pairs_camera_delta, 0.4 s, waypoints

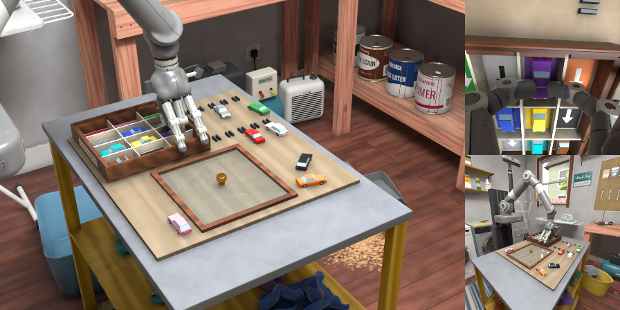R -157 -71 1773, 5 87 50, 50 41 -76, 13, tips 0 -20 158, 30 120 160, 0 16 161, -30 115 165. Base. Camera 914, -4 -85 -52

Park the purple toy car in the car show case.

position x=+0 y=+0 z=+0 rotation rx=+0.2 ry=+0.1 rz=+0.0 grip=+7 thumb thumb_x=+0 thumb_y=-3 thumb_z=+0 index index_x=+0 index_y=+1 index_z=-1 middle middle_x=+0 middle_y=+3 middle_z=+0 ring ring_x=+0 ring_y=-1 ring_z=+1 | base forward=+0 left=+0 turn_left=+0.0
